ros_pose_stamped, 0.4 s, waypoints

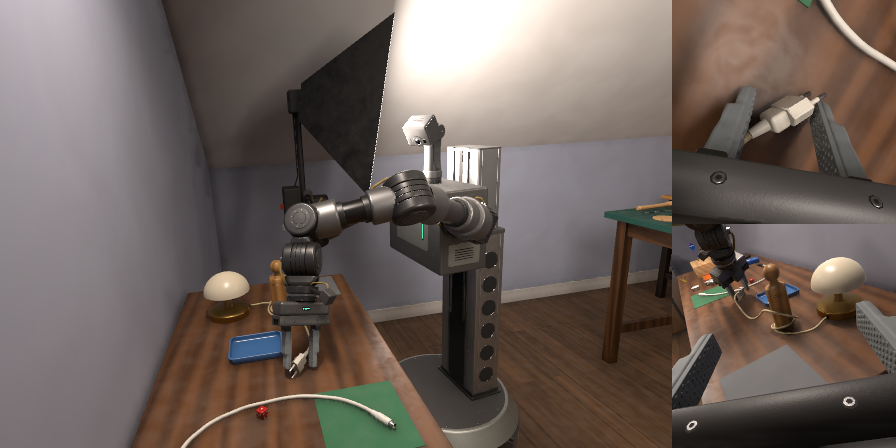R 509 -46 165, 57 82 -7, 82 -57 0, 110. L 661 486 23, 18 35 -92, 96 14 24, 46. Camera 808 1214 488, -30 -92 -24, -94 33 -5
right_pose: {position: {x: 0.5093, y: -0.0463, z: 0.1647}, orientation: {x: -0.647, y: -0.340, z: -0.605, w: 0.315}}
right_gripper: {position: 0.1100}
left_pose: {position: {x: 0.6612, y: 0.4862, z: 0.0230}, orientation: {x: -0.625, y: -0.754, z: -0.198, w: 0.043}}
left_gripper: {position: 0.0459}

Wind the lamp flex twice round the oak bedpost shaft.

right_pose: {position: {x: 0.5092, y: -0.0462, z: 0.1649}, orientation: {x: -0.647, y: -0.341, z: -0.605, w: 0.314}}
left_pose: {position: {x: 0.6518, y: 0.4940, z: 0.0828}, orientation: {x: -0.623, y: -0.754, z: -0.206, w: 0.032}}
left_gripper: {position: 0.0519}
